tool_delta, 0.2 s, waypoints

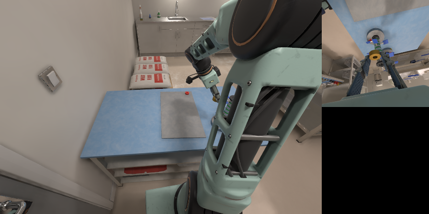R 294 404 487, 57 82 5, -10 1 100, 37. Base. Camera 680, 0 71 71, 100 0 0

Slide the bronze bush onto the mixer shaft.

R409508510502499503490 B500500500
